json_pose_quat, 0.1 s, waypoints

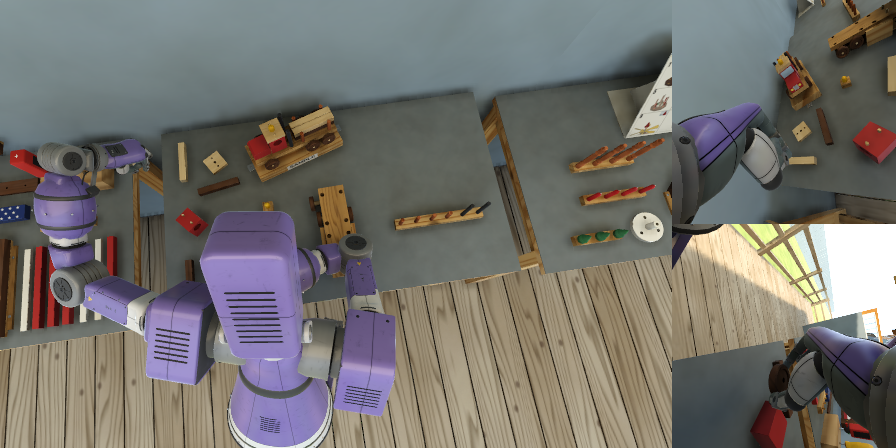R 143 240 72, 32 44 -84, -78 63 3, 26, tips 15 17 124, 15 74 125, 6 43 68, -10 41 60. L 446 468 217, 4 11 -99, -72 69 5, 0, tips 21 -44 80, 17 -48 125, 6 -44 75, -10 -40 66. Base. Camera 127 -119 1181, 24 4 -97, 15 -99 0
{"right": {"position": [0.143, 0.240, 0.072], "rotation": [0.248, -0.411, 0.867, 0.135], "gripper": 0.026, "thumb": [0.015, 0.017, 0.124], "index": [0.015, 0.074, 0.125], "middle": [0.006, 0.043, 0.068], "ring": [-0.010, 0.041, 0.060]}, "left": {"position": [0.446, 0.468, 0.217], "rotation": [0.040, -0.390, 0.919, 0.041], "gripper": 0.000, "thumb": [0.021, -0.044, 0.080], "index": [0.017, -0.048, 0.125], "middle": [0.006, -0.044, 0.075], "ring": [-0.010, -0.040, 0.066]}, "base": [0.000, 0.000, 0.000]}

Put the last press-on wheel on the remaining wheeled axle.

{"right": {"position": [0.163, 0.220, 0.119], "rotation": [0.204, -0.360, 0.901, 0.132], "gripper": 0.012, "thumb": [0.016, 0.033, 0.121], "index": [0.016, 0.059, 0.122], "middle": [0.006, 0.043, 0.065], "ring": [-0.010, 0.041, 0.058]}, "left": {"position": [0.448, 0.424, 0.199], "rotation": [0.068, -0.285, 0.953, 0.070]}, "base": [0.000, 0.000, 0.001]}
